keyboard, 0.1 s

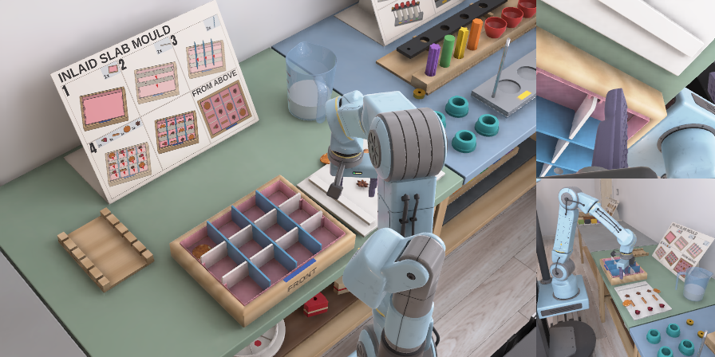R 153 1140 1097, 0 100 0, 100 0 -6, 55. Base. Camera 2014, 0 71 70, 100 0 0

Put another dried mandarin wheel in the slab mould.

> d22 f1 w7
